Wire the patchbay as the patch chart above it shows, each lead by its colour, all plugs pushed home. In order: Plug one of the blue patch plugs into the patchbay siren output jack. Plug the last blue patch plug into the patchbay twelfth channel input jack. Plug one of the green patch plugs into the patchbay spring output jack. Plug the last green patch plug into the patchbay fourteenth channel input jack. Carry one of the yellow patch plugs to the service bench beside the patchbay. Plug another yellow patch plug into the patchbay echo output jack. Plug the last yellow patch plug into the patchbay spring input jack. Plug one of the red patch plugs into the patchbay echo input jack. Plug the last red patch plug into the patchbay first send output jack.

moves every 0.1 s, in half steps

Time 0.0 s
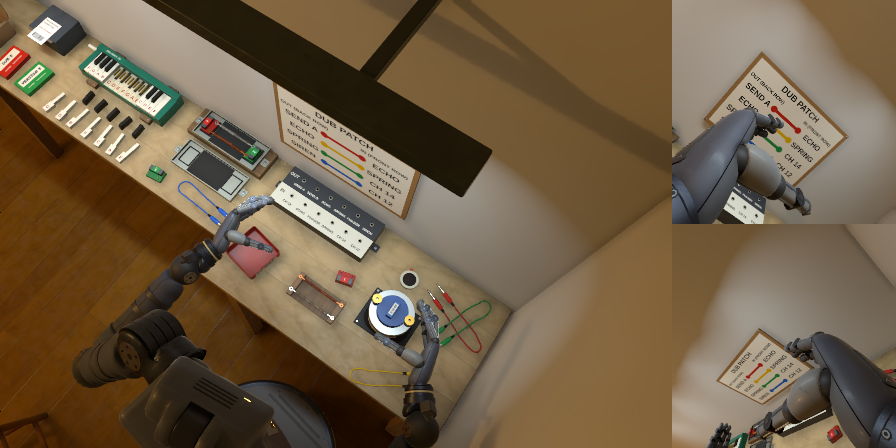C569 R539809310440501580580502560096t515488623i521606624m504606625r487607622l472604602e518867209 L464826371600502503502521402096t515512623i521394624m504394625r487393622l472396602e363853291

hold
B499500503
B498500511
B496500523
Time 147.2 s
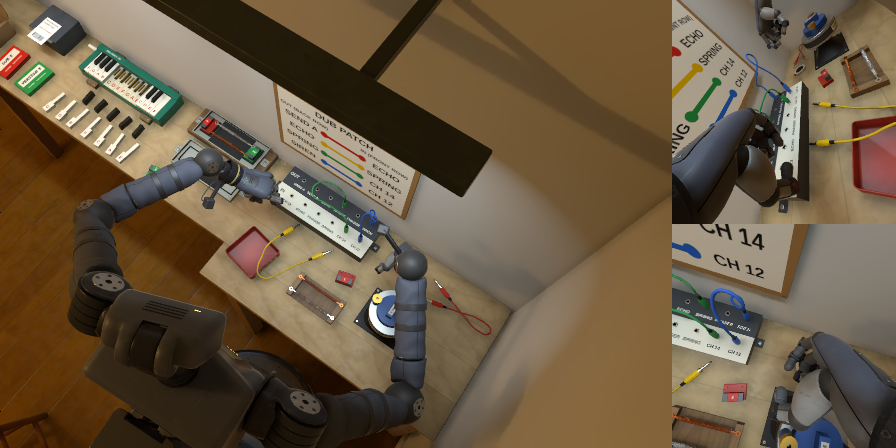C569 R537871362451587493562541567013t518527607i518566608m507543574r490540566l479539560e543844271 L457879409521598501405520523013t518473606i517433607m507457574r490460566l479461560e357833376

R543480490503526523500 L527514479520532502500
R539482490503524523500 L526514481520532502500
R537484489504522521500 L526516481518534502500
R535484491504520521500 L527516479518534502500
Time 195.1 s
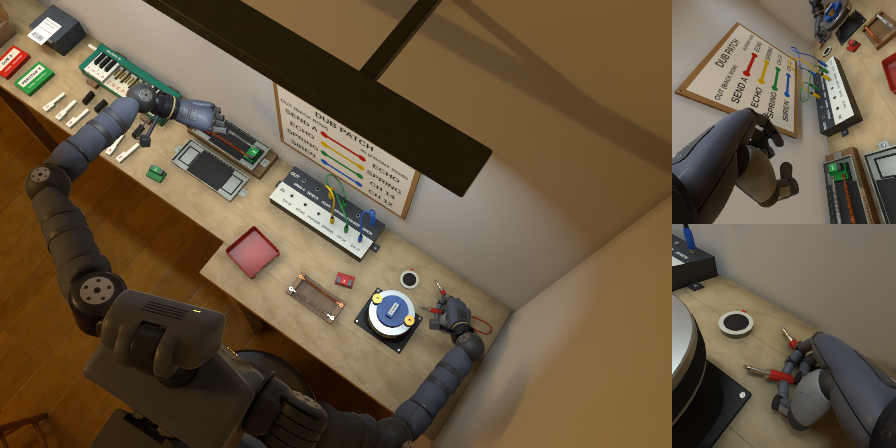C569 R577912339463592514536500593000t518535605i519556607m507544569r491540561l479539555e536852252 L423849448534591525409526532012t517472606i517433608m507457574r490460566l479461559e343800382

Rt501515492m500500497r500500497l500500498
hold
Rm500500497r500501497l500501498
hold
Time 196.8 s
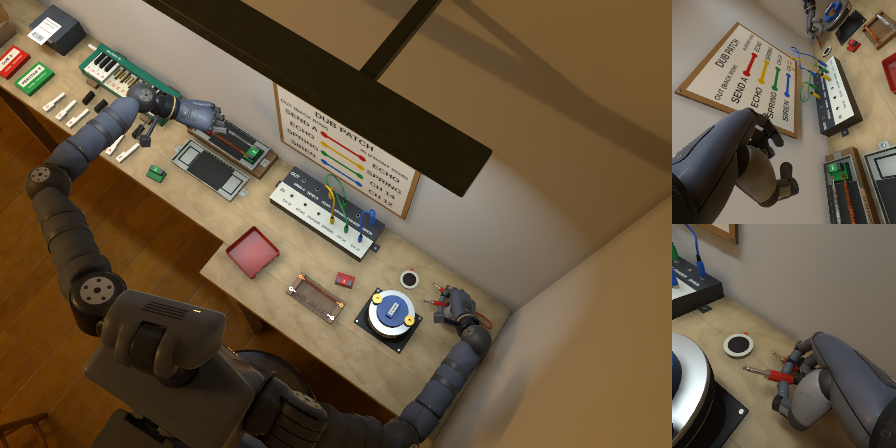C569 R577896342463592514532498595002t518535606i519557608m507545563r490543555l478542550e540848250 L423849448534591525409526532012t517472606i517433608m507457574r490460566l479461559e343800382

R504396531507486495500
R502394531509486496500i501492495
R503394527509486496500t501510495i501490494
R501394525511486494500t501507497i501492496
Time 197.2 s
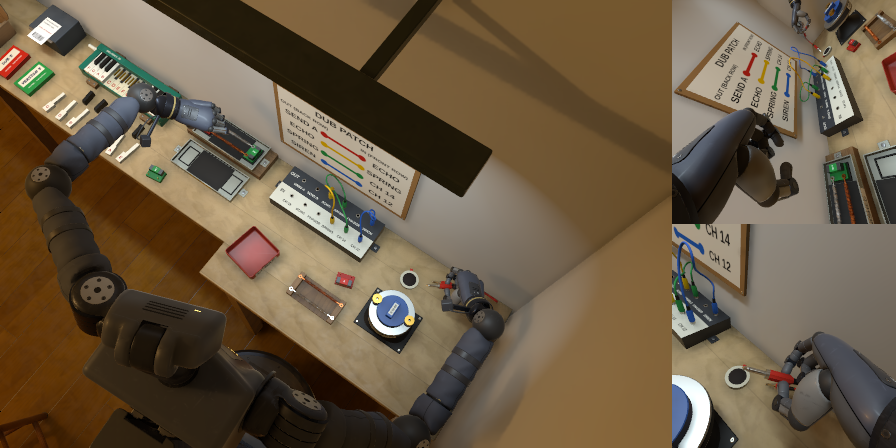C569 R578874349465592516522491597002t518535606i519557608m507545563r490543555l478542550e546843254 L423849448534591525409526532012t517472606i517433608m507457574r490460566l479461559e343800382

R501392525514486493500
R502394523514486491500t501508497
R500392520514486491500t500510495i501490494
R500394518517486487500t501511494i502488493
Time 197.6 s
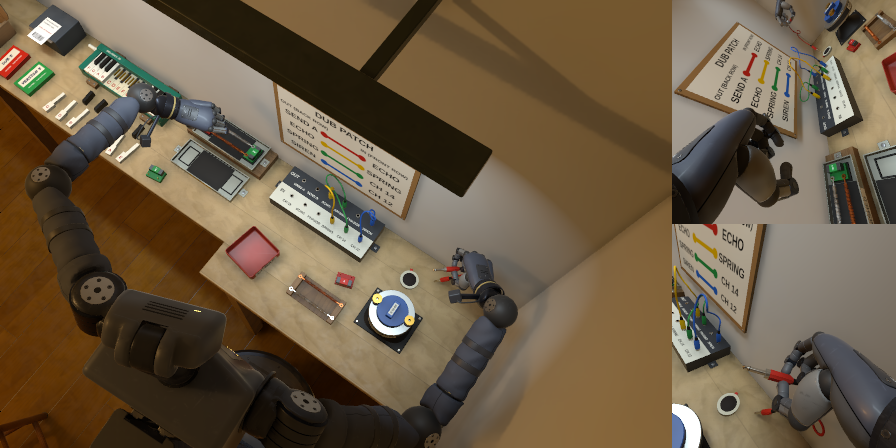C569 R578851354470593522511481597002t517535606i519557608m507545563r490543555l478542550e551837258 L423849448534591525409526532012t517472606i517433608m507457574r490460566l479461559e343800382

R498392518519486486500t501513493i502487492
R493394515520486484500t502514493i503486491
R487394514520486482500t502516492i503485490
R479396514520484480500
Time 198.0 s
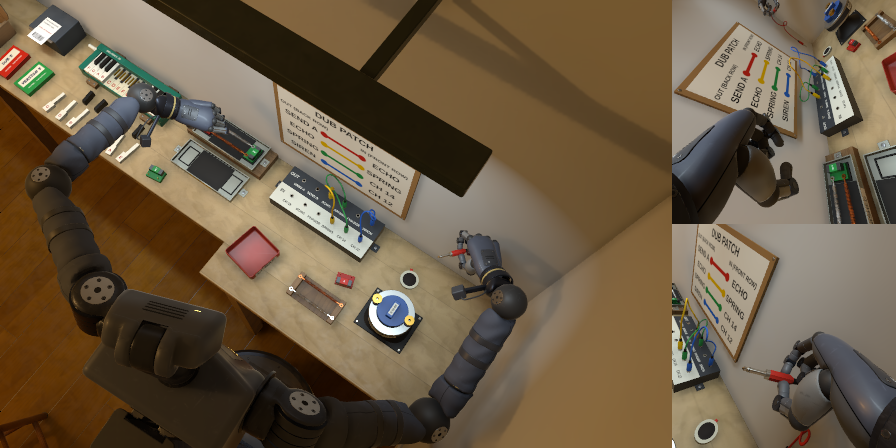C569 R578831357477592531499468595001t517535606i520556608m507545563r490543555l478542550e554831262 L423849448534591525409526532012t517472606i517433608m507457574r490460566l479461559e343800382

R467400514521484478500
R450408514519484475500
R436418516519484475500
R422430515517484475500
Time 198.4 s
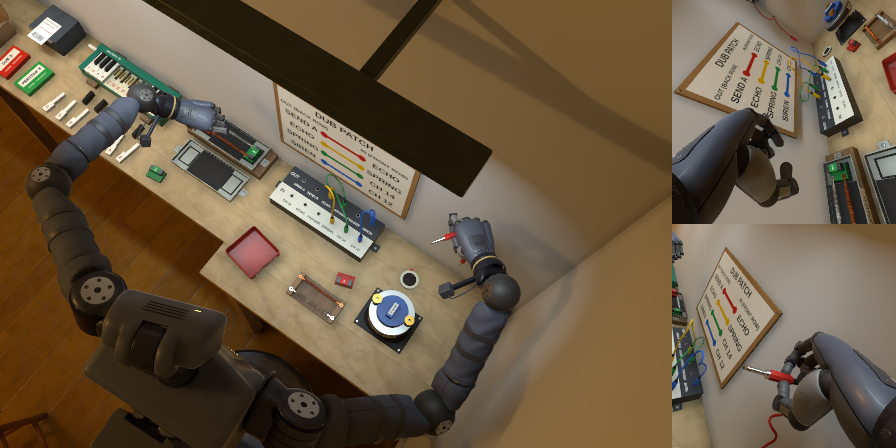C569 R568808361490589544479455587001t517535606i519556608m507545563r490543555l478542550e556827266 L423849448534591525409526532012t517472606i517433608m507457574r490460566l479461559e343800382

R411440515515484475500
R405448513513486476500
R401454515511486476500
R399458514511486478500
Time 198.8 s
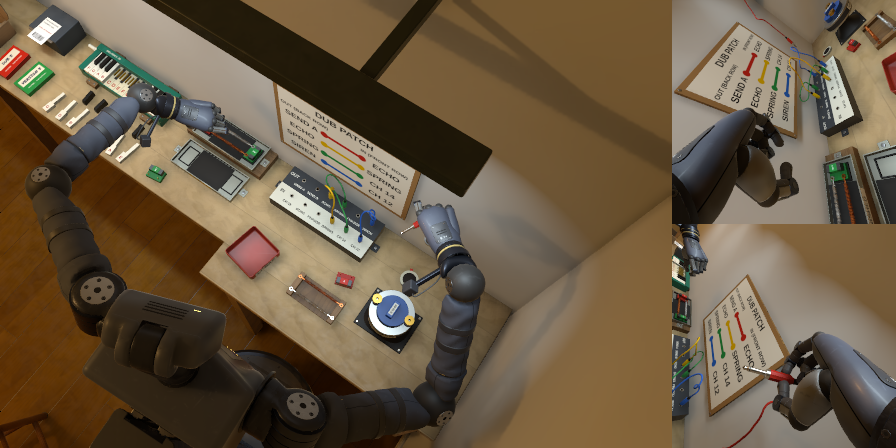C569 R549796365502586552461453579001t517535606i519556608m507545563r490543555l478542550e556826271 L423849448534591525409526532012t517472606i517433608m507457574r490460566l479461559e343800382

R397462516510486480500
R397468516510486480500
R394474517508486481500
R394482519508486481500
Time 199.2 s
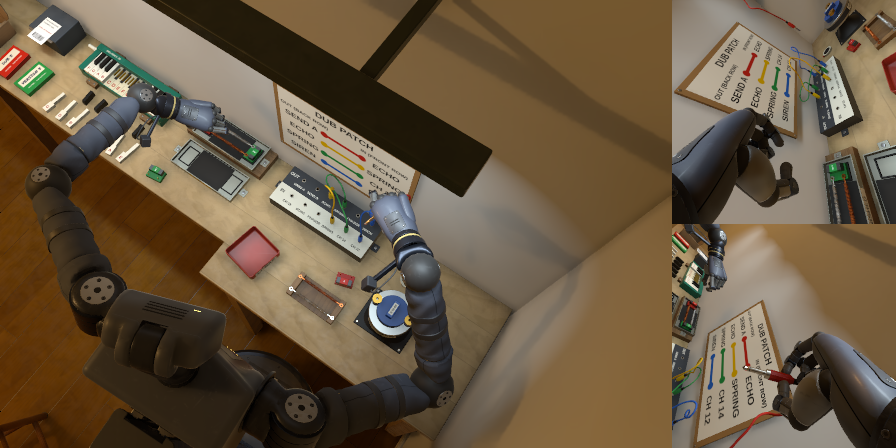C569 R529789368508581558448454572001t517535606i519556608m507545563r490543555l478542550e555823280 L423849448534591525409526532012t517472606i517433608m507457574r490460566l479461559e343800382

R396488522509486484500t502514492
R395498524511486486500t501510495i501489493
R395506526511488488500t501506497i501493495
R396516528510488490500
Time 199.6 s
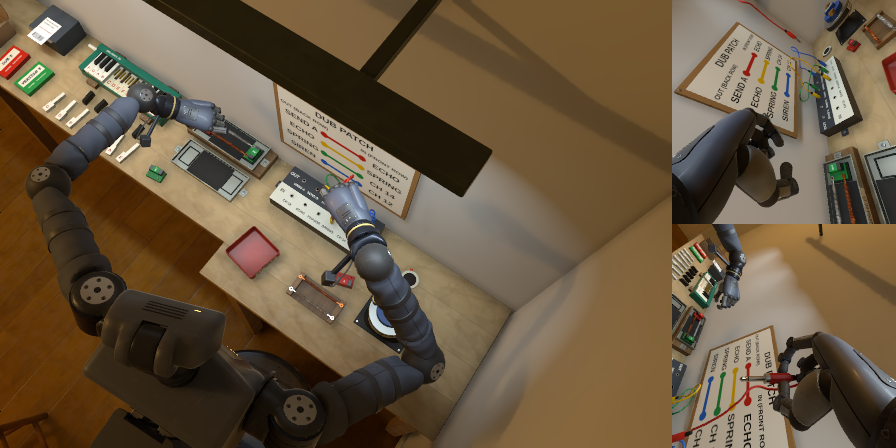C569 R504788374512575564435457563000t516535606i525555608m507545563r490543555l478542550e550822293 L423849448534591525409526532012t517472606i517433608m507457574r490460566l479461559e343800382

R398522528510488490500t502507497i495494496e455520552
R400528531512488490500
R402534531512488492500
R405540534512490492500
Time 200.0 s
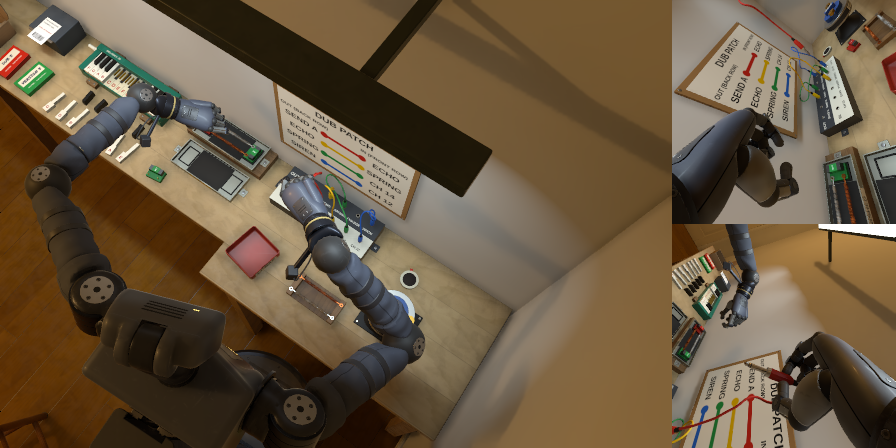C569 R482794381512569571427457553002t518534606i519557608m507545563r490543555l478542550e540826303 L423849448534591525409526532012t517472606i517433608m507457574r490460566l479461559e343799382

R409542537512490490500
R412546539512488490500i502492496
R414550542512486490500t501510496i502490495e467516520
R418554543515486489500t501511494i502489493e474508517
